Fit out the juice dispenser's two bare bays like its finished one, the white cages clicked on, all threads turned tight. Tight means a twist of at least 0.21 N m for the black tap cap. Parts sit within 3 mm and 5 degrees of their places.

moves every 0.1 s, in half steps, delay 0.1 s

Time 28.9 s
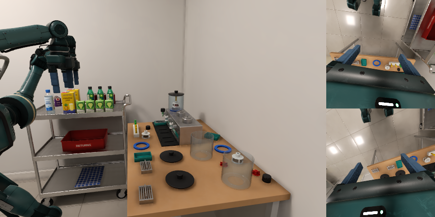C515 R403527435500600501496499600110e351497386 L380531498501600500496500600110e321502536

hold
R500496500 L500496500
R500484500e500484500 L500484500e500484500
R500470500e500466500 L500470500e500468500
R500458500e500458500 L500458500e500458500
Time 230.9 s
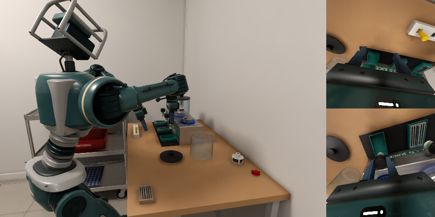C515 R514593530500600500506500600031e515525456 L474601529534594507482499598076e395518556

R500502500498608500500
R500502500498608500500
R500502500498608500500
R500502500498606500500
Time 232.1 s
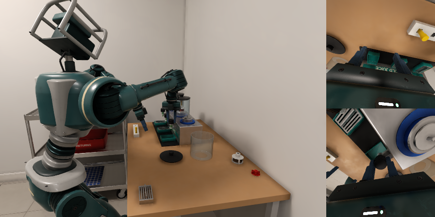C515 R514593530500600500595500468031e513521457 L474601529534594507482499598076e395518556

R500502500500564500500
R500502500500592500500
R500502500500604500500
R500502500500608500500
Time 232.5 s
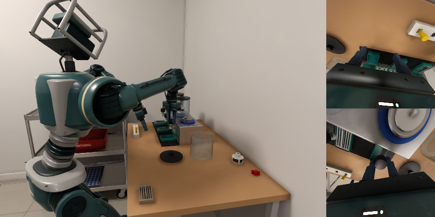C515 R514593530500600500558500419031e512520458 L474601529534594507482499598076e395518556

R500502500500608500500e493486505
R500502500500606500500
R500502500500608500500
R500502500500608500500
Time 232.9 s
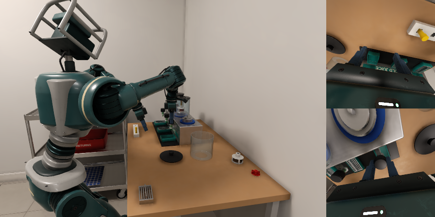C515 R514593530500600500480500402031e511517458 L474601529534594507482499598076e395518556

R500502500500606500500
R500502500500606500500e498496500
R500502500500608500500
R500502500500600500500
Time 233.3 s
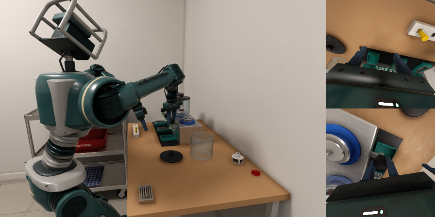C515 R514593530500600500415500448031e510515459 L474601529534594507482499598076e395518556

R500502500500562500500
R500502500500522500500
hold
hold
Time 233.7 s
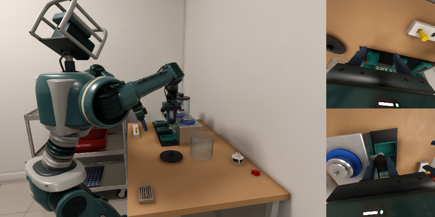C515 R514593530500600500404500473031e509514459 L474601529534594507482499598076e395518556

R500500500500496500510
R500500500500486500500
R500500500500452500500
R500500500500418500500
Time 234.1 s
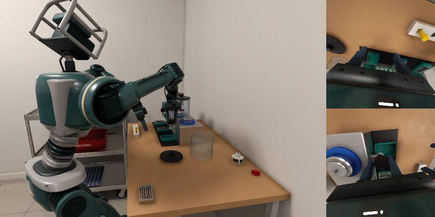C515 R514594530500600500414500449041e510515459 L474601529534594507482499598076e395518556

R500498500500402500500
R502498500500400500500
R500500500500400500500
R500500500500400500500
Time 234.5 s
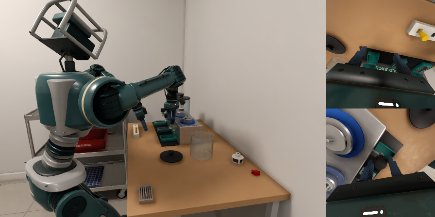C515 R514593530500600500464500407041e512518458 L474601529534594507482499598076e395518556

R500500500500398500500
R500502500500398500500
R500500500500400502500
R500500502500400502500
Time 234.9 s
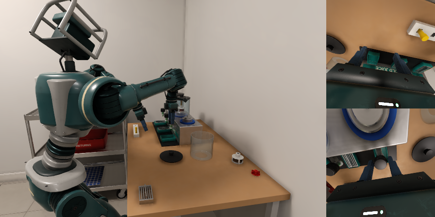C515 R514593530500600500539500408041e513521457 L474601529534594507482499598076e395518556

R500500500500400500500
R500500500502400500500e502502500
R500500500502398500500
R500500500500398500500
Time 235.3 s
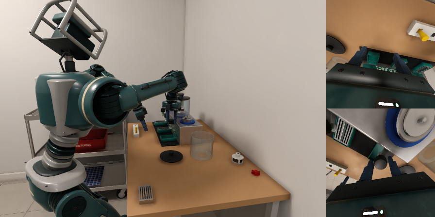C515 R514593530500600500596500471041e514522457 L474601529534594507482499598076e395518556

R500500500500400500500
R500500500500400500500
R500500500500400500500
R500500500500400500500
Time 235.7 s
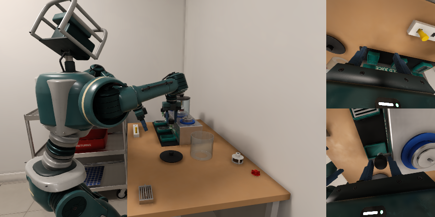C515 R514593530500600500593500536041e514525456 L474601529534594507482499598076e395518556

R500500500500398500500
R500500500500398500500
R500500500500400500500
R500500500500400500500e500500502
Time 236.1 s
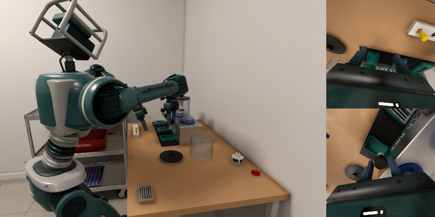C515 R514593530501600500541500591041e515527456 L474601529534594507482499598076e395518556

R500500500500400500500
R500500502500400500500
R500502500498398500500
R500500500500398500500
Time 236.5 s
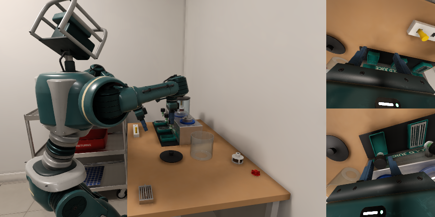C515 R514593530500600500466500594041e515528456 L474601529534594507482499598076e395518556

R498498500500400502500
R500500500500400500500
R500500500500400500500
R500500500500406500479
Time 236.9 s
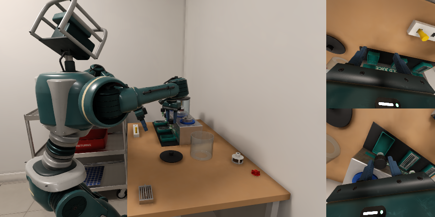C515 R514593530500600500410500544041e516529456 L474601529534594507482499598076e395518556

R500500500500444500500
R500500500500494500500
R500500500500546500500
R500500500500584500500e498490502
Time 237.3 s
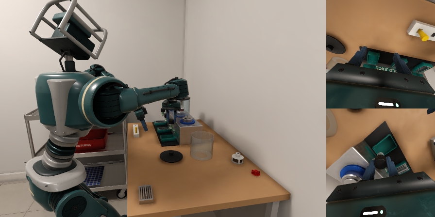C515 R514593530500600500407500536031e516530455 L474601529534594507482499598076e395518556

R500500500500600500500
R500500500500602500500
R500500500500602500500
R498500500500602500500
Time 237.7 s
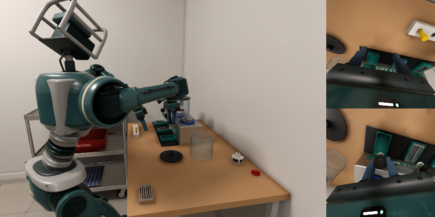C515 R514593530500600500467500594031e515528456 L474601529534594507482499598076e395518556

R498500500500602500500
R498500500500602500500e497490504
R498500500500602500500
R498500500500602500500
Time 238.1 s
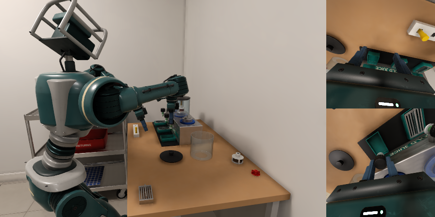C515 R514593530500600500534500594031e515526456 L474601529534594507482499598076e395518556

R498500500500602500500
R498500500500604500500
R500500500500604500500e496488502
R500500500500602500500
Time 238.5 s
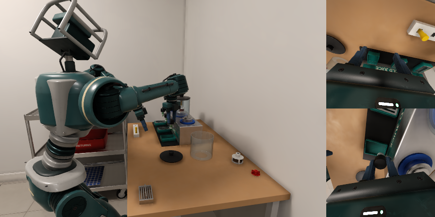C515 R514593530500600500591500542031e515525456 L474601529534594507482499598076e395518556

R500500500500602500500
R500502500500602500500
R500502500500602500500
R500502500500602500500
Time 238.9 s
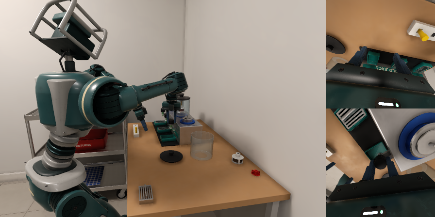C515 R514594530500600500594500467031e514523457 L474601529534594507482499598076e395518556

R500502500500602500500e495488505
R500502500500604500500
R500502500500604500500
R500502500500602500500
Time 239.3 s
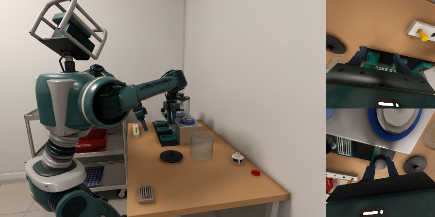C515 R514594530500600500543500410031e513521457 L474601529534594507482499598076e395518556

R500502500500602500500
R500502500500602500500
R500502500500602500500e493486505
R500502500500602500500
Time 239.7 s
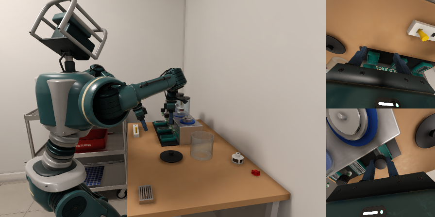C515 R514594530500600500467500406031e512518458 L474601529534594507482499598076e395518556

R500502500500602500500
R500502500500602500500
R500502500500602500500
R500502500500596500500
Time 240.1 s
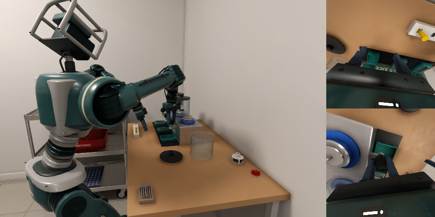C515 R514594530500600500410500456031e510516459 L474601529534594507482499598076e395518556

R500502500500560500500
R500502498500520500500
hold
hold
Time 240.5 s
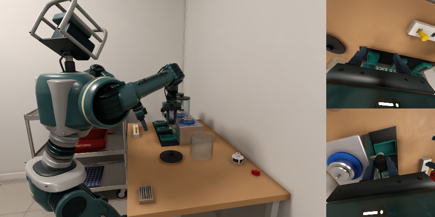C515 R514594530500600500402500482031e510515459 L474601529534594507482499598076e395518556

R500500500500500500500
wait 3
R500500500500496500510
R500500498500486500500
R500500500500452500500
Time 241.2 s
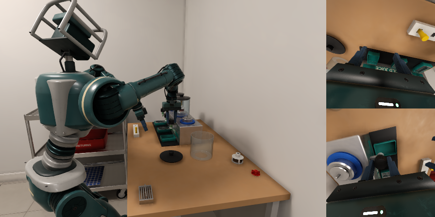C515 R514594530500600500404500472041e510515459 L474601529534594507482499598076e395518556

R500500500500416500500
R502500500500400500500
R500500500500398500500
R500500500500398500500
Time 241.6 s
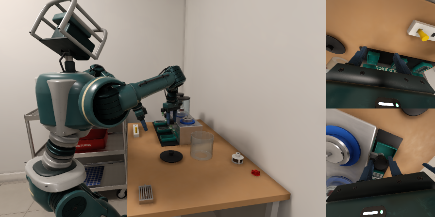C515 R514594530500600500449500414041e512518458 L474601529534594507482499598076e395518556

R500500500500398500500
R500500500500398500500
R500500500500398500500
R500500500500398500500
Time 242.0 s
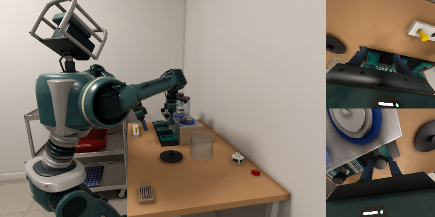C515 R514594530500600500514500401041e513521457 L474601529534594507482499598076e395518556

R500500500500396500500
R500500500500396502500e502506500
R500500500500398502500
R500500502502398500500
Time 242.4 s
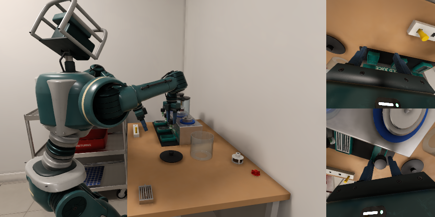C515 R514594530500600500580500440041e514523457 L474601529534594507482499598076e395518556

R500500500500398500500
R500500500500398500500
R500500500500398500500
R500500500500398500500
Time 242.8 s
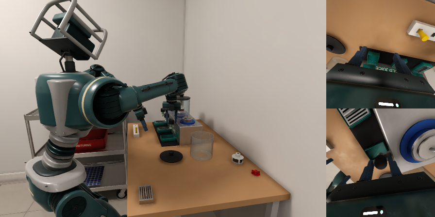C515 R514594530500600500599500514041e514525457 L474601529534594507482499598076e395518556

R500500500500398500500
R500500500500398500500
R500500500500398502500e500502502
R500500500500398502500
